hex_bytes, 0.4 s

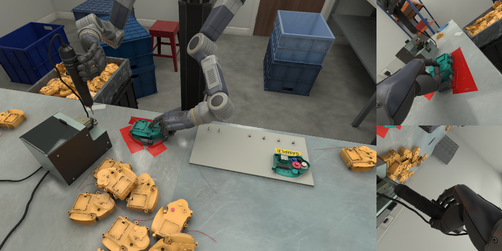R -309 340 543, -38 9 -92, 92 4 -38, 37, tips 18 20 125, 21 73 126, 4 72 126, -13 71 122, -27 74 109. L -77 592 544, -37 93 1, 93 37 -4, 0, tips 32 -78 95, 29 -110 121, 5 -40 64, -10 -37 59, -22 -37 54. Base. Camera 611, 0 71 70, 100 0 0

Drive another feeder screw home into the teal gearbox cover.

800800800800800800C50800800800800800800800800800800800800801815800800800800800800800FFF8008008008027F47F7800800800800800800800800800800800800
